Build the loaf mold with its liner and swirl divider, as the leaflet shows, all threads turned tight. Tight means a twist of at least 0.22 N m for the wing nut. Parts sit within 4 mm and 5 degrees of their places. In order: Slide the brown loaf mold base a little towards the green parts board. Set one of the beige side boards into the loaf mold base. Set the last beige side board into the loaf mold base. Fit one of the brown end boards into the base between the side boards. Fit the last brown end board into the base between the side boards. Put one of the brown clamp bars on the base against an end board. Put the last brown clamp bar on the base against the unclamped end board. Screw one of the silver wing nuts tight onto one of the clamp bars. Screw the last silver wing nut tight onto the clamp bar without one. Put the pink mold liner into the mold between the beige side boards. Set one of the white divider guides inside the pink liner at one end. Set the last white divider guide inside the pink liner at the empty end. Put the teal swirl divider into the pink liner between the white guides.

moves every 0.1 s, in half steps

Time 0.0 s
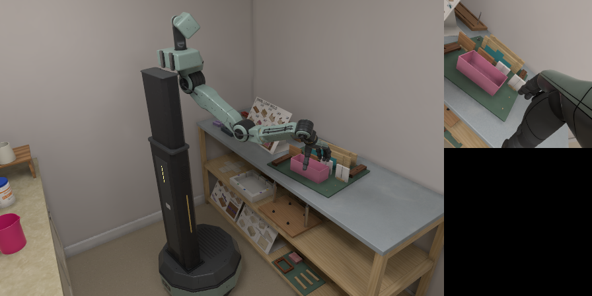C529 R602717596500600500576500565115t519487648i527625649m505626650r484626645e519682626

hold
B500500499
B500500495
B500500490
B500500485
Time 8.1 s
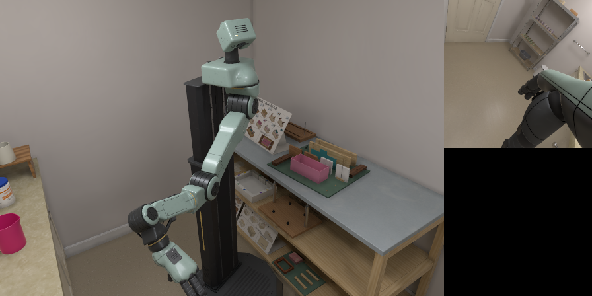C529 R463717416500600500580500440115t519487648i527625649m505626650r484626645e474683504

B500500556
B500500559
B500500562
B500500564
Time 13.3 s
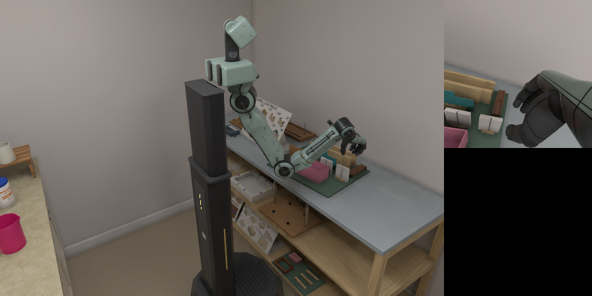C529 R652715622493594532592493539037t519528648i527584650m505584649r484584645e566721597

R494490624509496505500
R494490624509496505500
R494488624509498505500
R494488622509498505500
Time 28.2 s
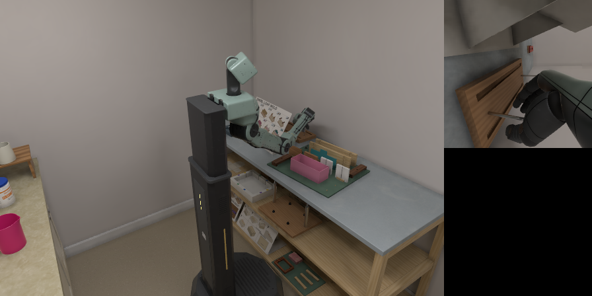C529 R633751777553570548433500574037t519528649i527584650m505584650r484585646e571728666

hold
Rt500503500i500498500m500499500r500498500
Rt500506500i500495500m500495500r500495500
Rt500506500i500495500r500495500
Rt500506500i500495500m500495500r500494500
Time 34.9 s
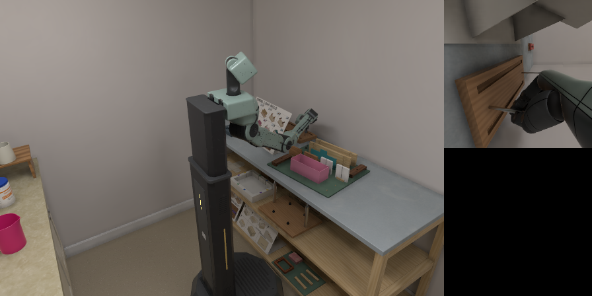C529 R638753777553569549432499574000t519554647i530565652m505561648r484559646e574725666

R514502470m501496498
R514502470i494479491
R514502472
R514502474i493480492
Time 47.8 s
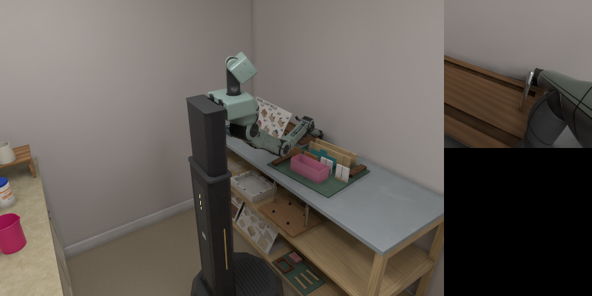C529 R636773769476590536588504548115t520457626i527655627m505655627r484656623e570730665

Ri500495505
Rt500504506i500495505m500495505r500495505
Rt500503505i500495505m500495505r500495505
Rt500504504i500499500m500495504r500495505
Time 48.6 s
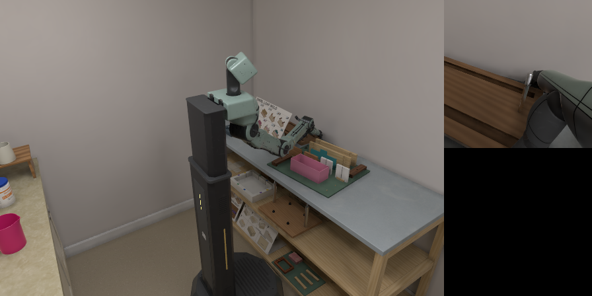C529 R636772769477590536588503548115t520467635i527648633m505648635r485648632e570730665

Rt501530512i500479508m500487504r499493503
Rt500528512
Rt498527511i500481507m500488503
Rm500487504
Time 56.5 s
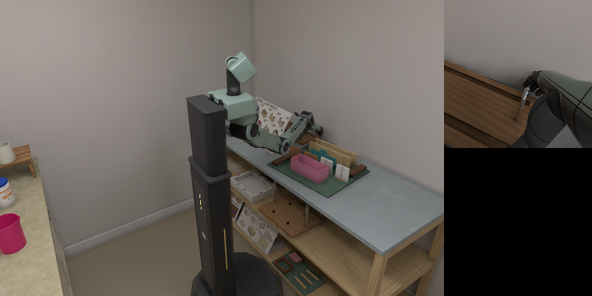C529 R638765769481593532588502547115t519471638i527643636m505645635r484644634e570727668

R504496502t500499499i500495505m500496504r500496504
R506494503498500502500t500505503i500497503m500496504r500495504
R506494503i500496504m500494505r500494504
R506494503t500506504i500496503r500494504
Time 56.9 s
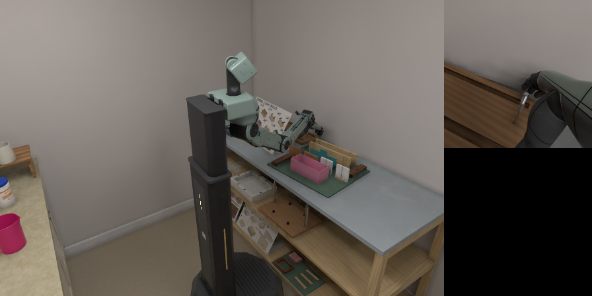C529 R639764770480593531588503547115t519473640i527639640m505640641r484638638e571725669

R506496503498500500500t500508505i500494504m500494504r499494503
R506492503498500502500t500508505i500494504m500494504r499495503
R506492503t500507503i500495503m500494503r500495503
R506494503t500504502i500494503m500494503
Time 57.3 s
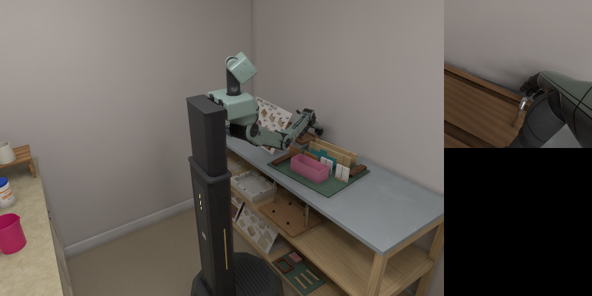C529 R640763770479593530588505547115t519482645i527632645m505633646r484631643e573722670

R508494503498502502500t500509502m500498500
R508492503t500517504i500492502m500496500
R508492503498500502500t500499500i500501500m500501500
Rt500502500i500497501m500498501
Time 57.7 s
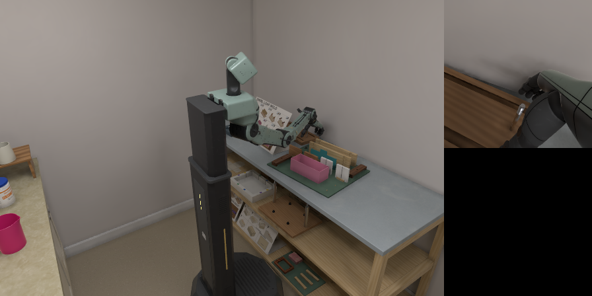C529 R642762771478593528588507547114t519494648i527626648m505629647r484629644e574718672

Rt501511501i500492502m500495501
Rt500494498i500501500m500499501
hold
hold
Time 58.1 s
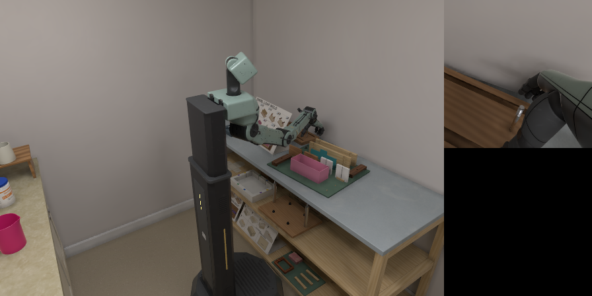C529 R642761771478593528588507547115t519488647i527627648m505628648r484629644e575718672

R500504500t500493498i500504498m500503499r500502499
R500506500t501493497i500506497m500506497r500506497
R500508500t500491495i500508495m500509495r500508495
R500508500t500494496
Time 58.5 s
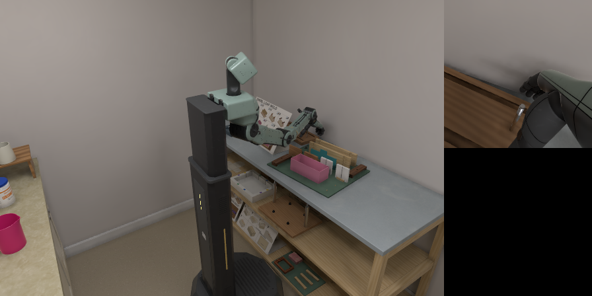C529 R642763771478593528588507547115t520479643i527633644m505634645r484635641e575718672

R500508500
hold
R500502500
hold
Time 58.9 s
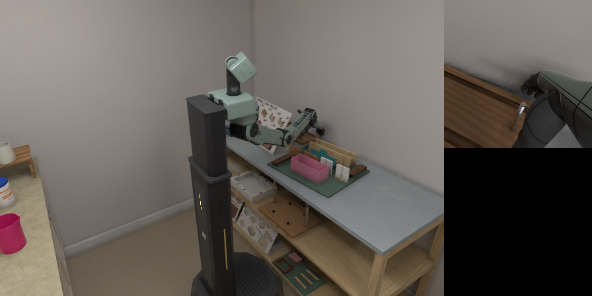C529 R642764771478593528588507547115t520476641i527637642m505638643r484638639e575718672

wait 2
Rt500504502i500497502m500496502r500496502
R502500500t500505503i500495503m500494503r500495503
Ri500495503m500495503r500495503
Ri500495503m500495503r500496503
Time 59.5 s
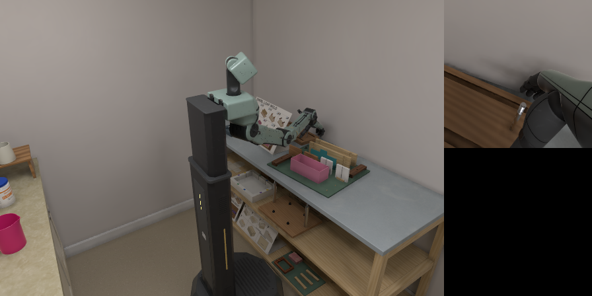C529 R642764771478593528588507547115t519480643i527632645m505632646r484633641e575718672

R500502500t500502502i500496503m500496503r500496503
R500506500i500497502m500497502r500497502
R500510500m500499500
R500510500t500507501i500496501m500498500
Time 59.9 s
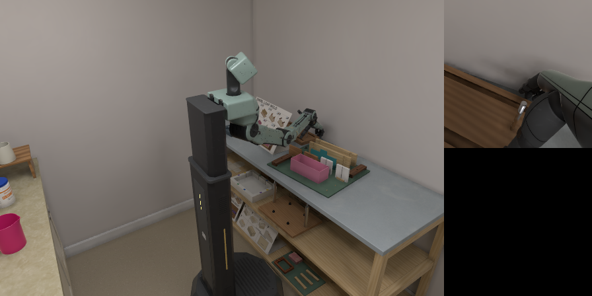C529 R642765771478593528588507547115t519482645i527628648m505629648r484629644e575718672

R500506500t500503501i501500500m499500500
Ri500501499m500501500
Rt500498500i500502499m500501500
hold
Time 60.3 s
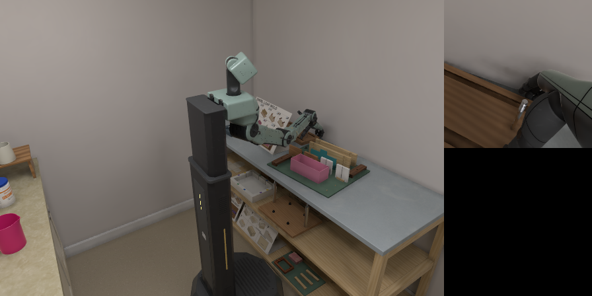C529 R642766771478593528588507547115t519484646i527628647m505629648r484629644e575718672

R498502500
R498504500
R498508498
R498508498
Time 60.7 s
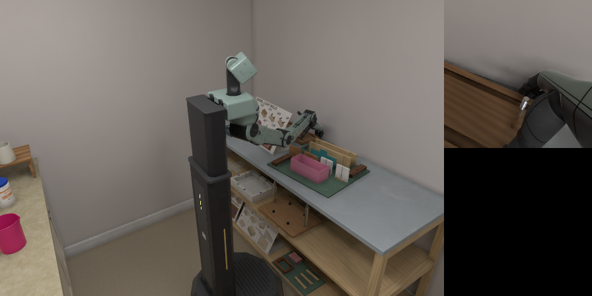C529 R642767771478593528588507547115t520484646i527628647m505629648r484629644e574718671

R500508500
R500510500
R500510500
Rt499502500
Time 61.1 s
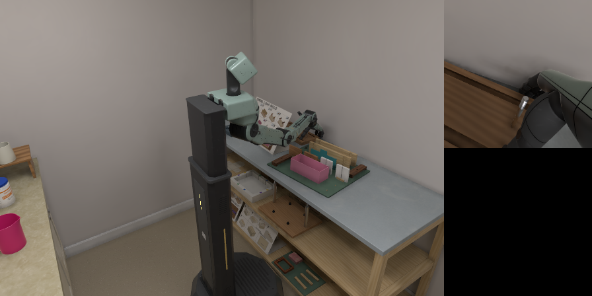C529 R642768771477593528588508547115t520483646i527628647m505629648r484629644e575718672

hold
Rt499503501
R498508500502502496500t498503501
hold
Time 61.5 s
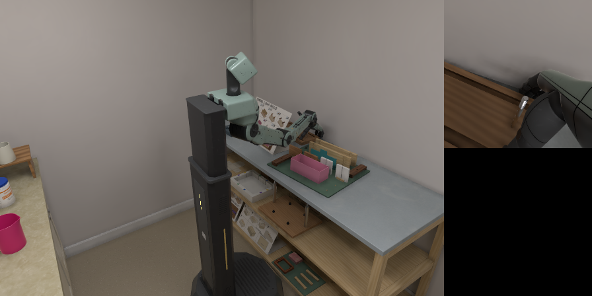C529 R642767771478593529588507546115t520483646i527628647m505629648r484629644e575718671

hold
Rt499504502i500499501m500498501r500497501
Rt499506502i500496502m500495501r500494501
Rt499506502i500495502m500495501
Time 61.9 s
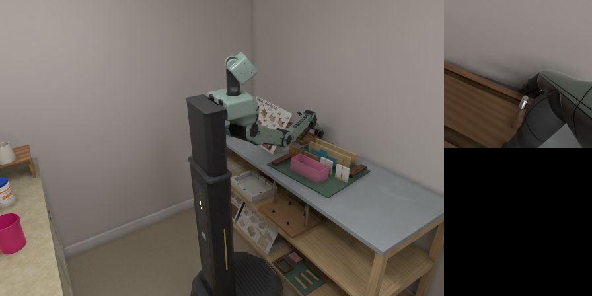C529 R642767771477593529588507546115t520484646i527626649m505626649r484625645e575718671

Rt499507502i500495502m500496501r500496500
Rt499506502i500501500m500501500r500499500
Rm500502500
Rt499507502
Rt499507502
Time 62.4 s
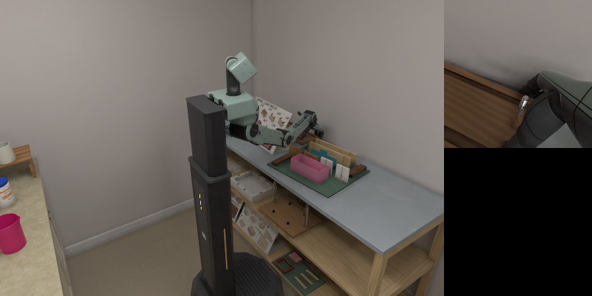C529 R642767771478593529588507546115t520484647i527627649m505627649r484625645e574718671

R500510502
R500510502
hold
Rr500499501
hold
Rt499508502i500495501m500498500r500497501
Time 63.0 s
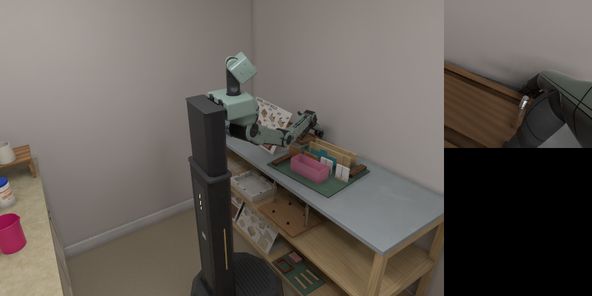C529 R642767771477593528588507546115t520484647i527627649m505627649r484626645e575718671

Rt500524505i500486504m500493501r500496501
Rt500541505i499478505m500488501r500494501
Rt501545504i499476505m500488501r500494501
Rm500486501
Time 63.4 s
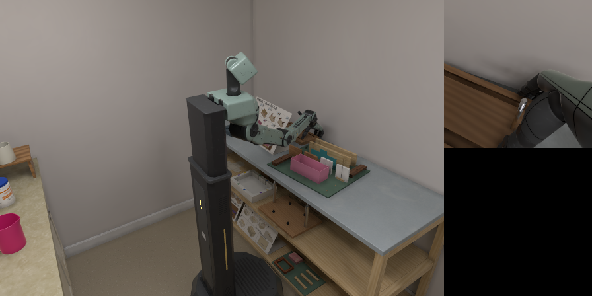C529 R643767771478593529588507546104t522499650i527621650m505622650r484622646e575718672

Rt499537501i499476503m500487501r500495501
Rt499538501i499475503
Rt499539500m500487500
Rt499530502i500481503m500490501r500497500
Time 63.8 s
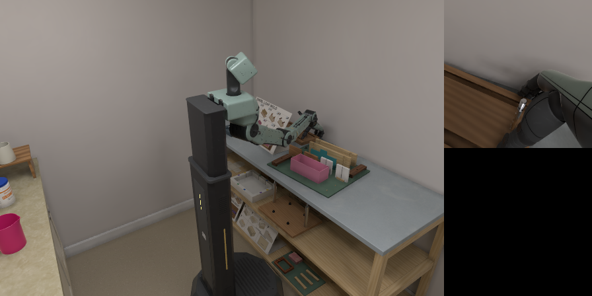C529 R643767771478593529588507546103t522498651i527620650m505621650r484621646e575718671

R496516499t499510501i500494501m500497500r500499500
R498516502t500499500i500501500m500501500r500501500
R498514502
R500512502t500499500i500501500m500501500r500501500
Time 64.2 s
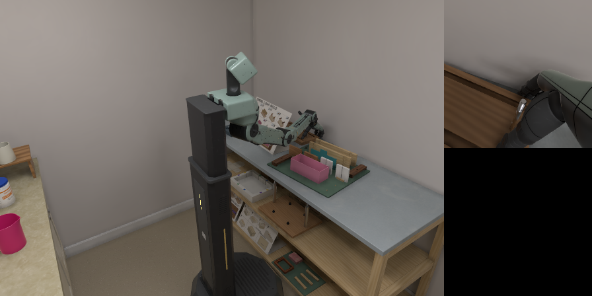C529 R643767771477593529588507546106t523497650i527622650m505622650r484622646e575717672

R499510504m500501500r500502500
R499506504t499497499i500503499m500503500r500504500
R500502502t498490496i500507497m500507498r500507497
R498498502500500498500t497486494
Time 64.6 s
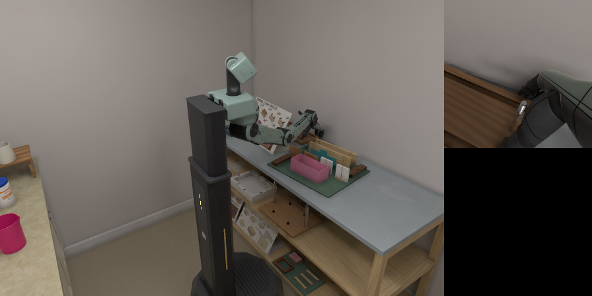C529 R643767772478593529588507546115t522491648i527624649m505627649r484628644e575717672

R498490500t496485493i500506497m500504498r500504498
R498480498t498492496i500505497
R498472498t500499500
R496466497
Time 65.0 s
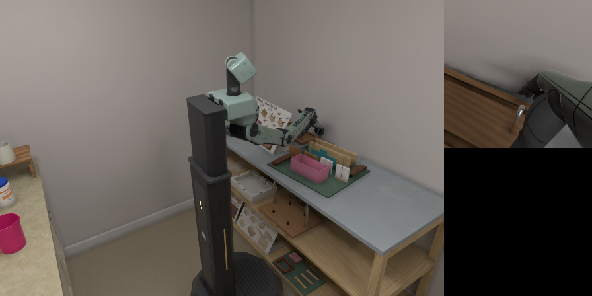C529 R643762771478593529588506546115t520481644i527625649m505630648r484631643e575718672

R501464496
R505466493
R509468489
R507472491
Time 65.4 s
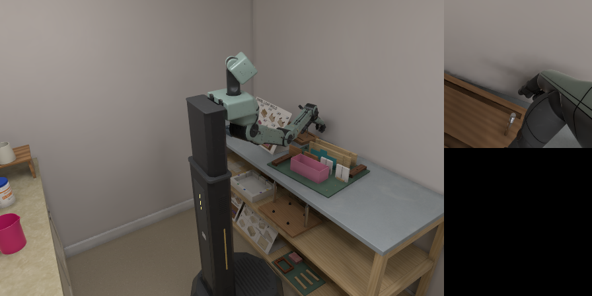C529 R644754770479593529588506546115t520482645i527625649m505630648r484631643e576717671

R505484495
hold
hold
hold
R500498500
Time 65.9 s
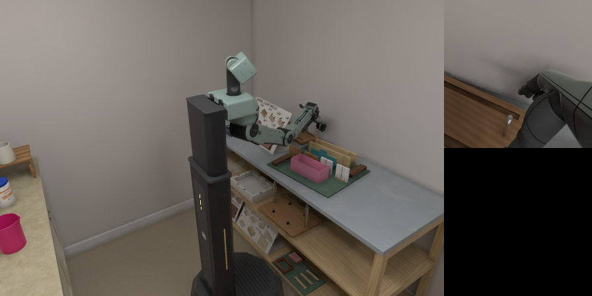C529 R644753769478593529588506546115t520482645i527625649m505630648r484631643e576717671

R498492500e500494500
R498480500e500482500
R500468500e500468500
R500458500e500460500
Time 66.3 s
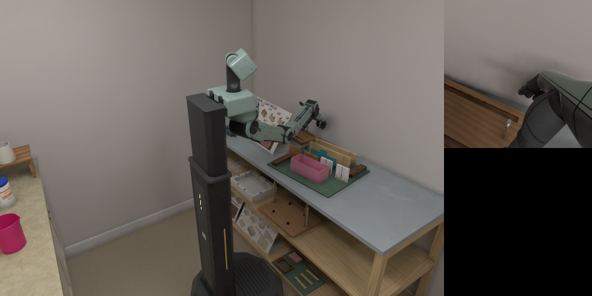C529 R644748769478593529588506546115t520482645i527625649m505630648r484631643e576713671

R500448500e502456502
R500452500e500458502
R500460500e500460500
R500462500e500460500
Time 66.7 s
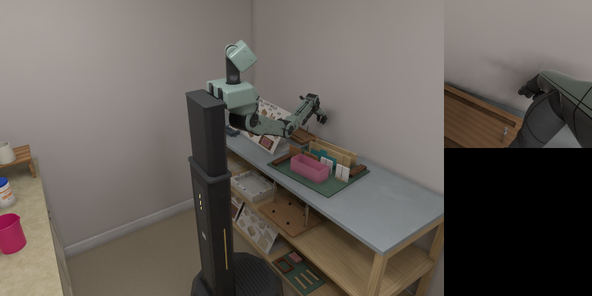C529 R644738769478593529588506546115t520482645i527625649m505630648r484631643e576703672

R500460500e500460500
R500460500e500460500
R500460500e500460500
R500462500e500460500
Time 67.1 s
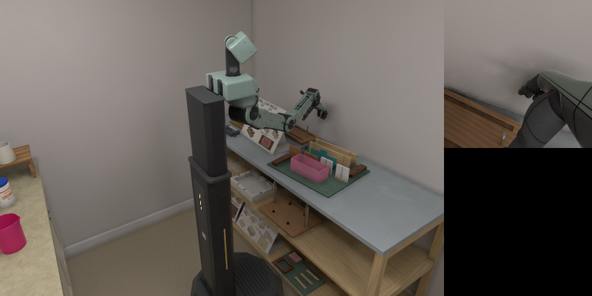C529 R644729769478593529588506546115t520482645i527625649m505630648r484631643e576694672

R500462500e500460500
R500460498e500460500
R500458498e500460500
R500462500e500460500
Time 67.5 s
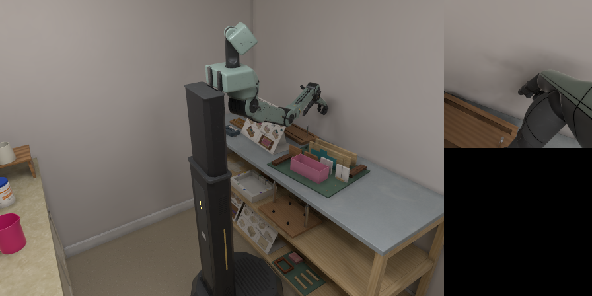C529 R644720769478593529588506546115t520482645i527625649m505630648r484631643e576685671

R500472500e498462500
R500484500e498476500
hold
R500502500
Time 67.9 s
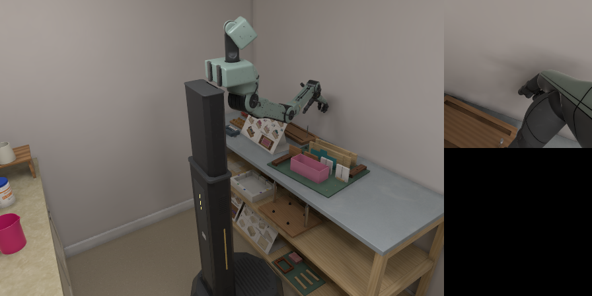C529 R644717769478593529588506546115t520482645i527625649m505630648r484631643e576680671

hold
hold
hold
R503482478t500503502i500501500m500497502r500496502
R508466455498502498500t500504502i500499500m500499500
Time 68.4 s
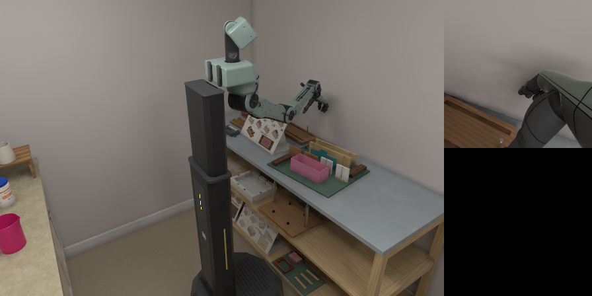C529 R644716768478593529588506546115t520482645i527625649m505629648r484630644e576681670

R516468425496504498500t500513503i500494502m500496500
R521474402494506497500t500502501i500501500m500498501
R525482386494506497500t499503501i500499501m500499501
R526486378494504497500t500494499i500503499m500502500
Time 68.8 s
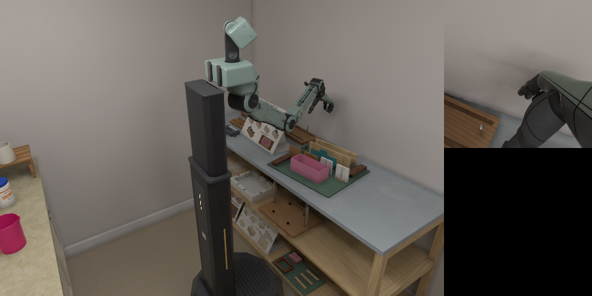C529 R648709748483595527591504542115t520488648i527623650m505626649r484627645e577692661

R526490374494504497500t500499500m500499501
R526490376492506497500
R526492374492506497500t500501500
R526492374492506497500
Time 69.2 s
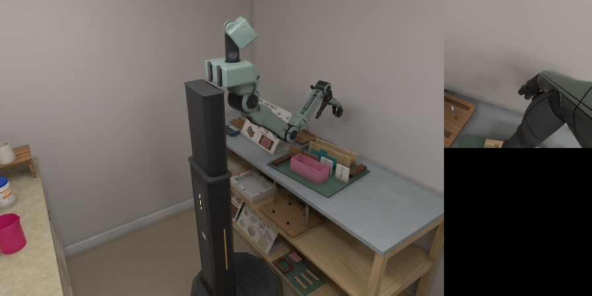C529 R654707720487596524593503538115t520487648i527625649m505626650r484627645e578701648

R526492374492506497500
R526492374494506497500
R526492374494506497500
R526492374492506497500
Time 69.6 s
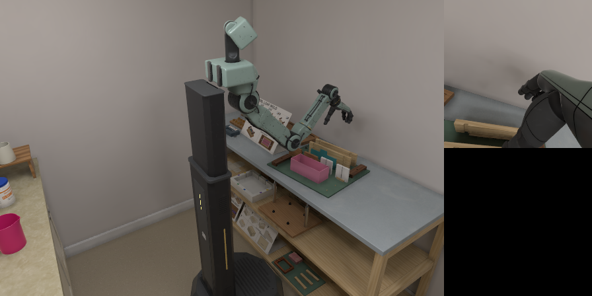C529 R660706693492597521594501533115t520487647i527625649m505625650r484627645e579706636

R526492374492506497500
R524494374492506497500
R524492374492506497500
R524492374494506497500
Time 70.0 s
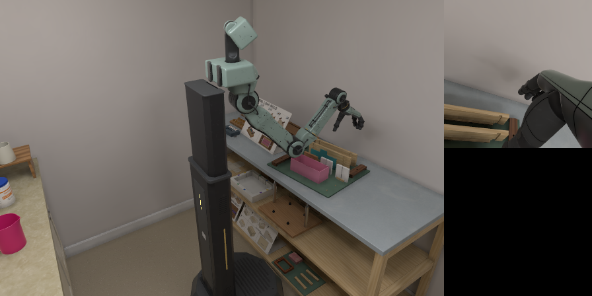C529 R665704665495598517596500529115t520487647i527625649m505625650r484627645e581708624

R526494374495506495500
R526496376493506495500
R526496378493506495500
R526496378495506495500
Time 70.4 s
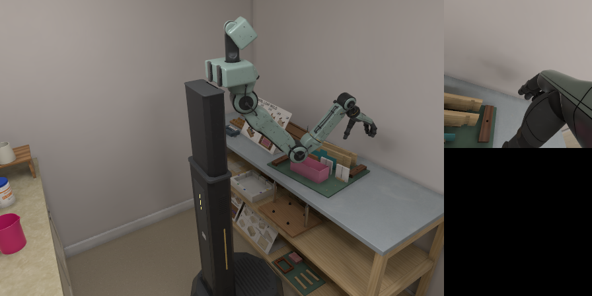C529 R671703637500599513597497525115t520487647i527625649m505625650r484627645e583709611

R526494376495506495500
R524494376495506495500
R522492376493506495500
R518490377492506497500
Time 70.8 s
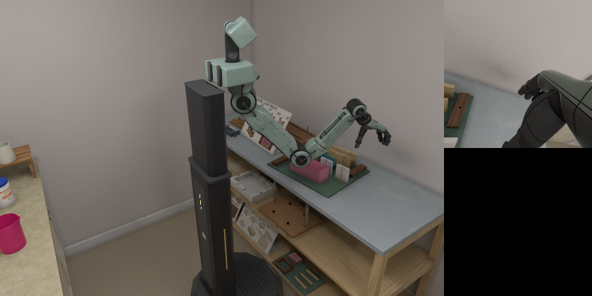C529 R676702609504600509598494521115t520487647i527625649m505625650r484627645e585708598

R512484379492506499500
R506478378492506501500
R501476383492506503500
R496476391493504505500
